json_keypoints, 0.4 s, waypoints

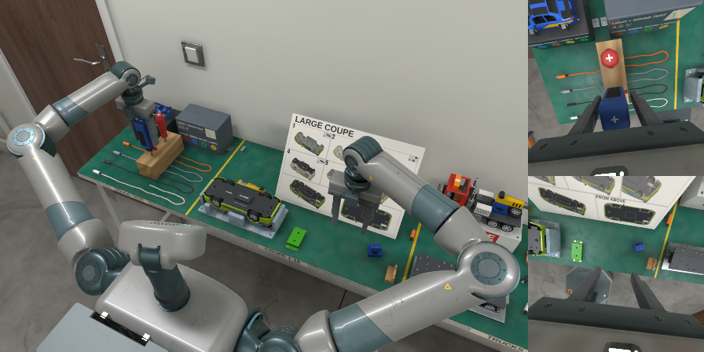R 483 -252 978, 0 0 -100, 0 -100 0, 70. L 568 516 949, 0 0 -100, 0 -100 0, 68. Base. Camera -214 -372 1880, 61 33 -72, 44 -90 -4
{"right": {"points": [483.1, -252.1, 1098.0, 483.0, -206.7, 978.0, 483.2, -297.1, 977.9]}, "left": {"points": [568.1, 516.1, 1068.9, 567.8, 471.8, 949.0, 567.8, 559.6, 948.8]}, "base": [0.0, 0.0, 0.000]}

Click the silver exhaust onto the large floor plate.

{"right": {"points": [483.2, -252.1, 1098.0, 483.0, -206.6, 978.1, 483.3, -297.1, 977.9]}, "left": {"points": [573.2, 504.3, 1175.9, 573.7, 460.5, 1055.9, 573.6, 548.3, 1056.0]}}
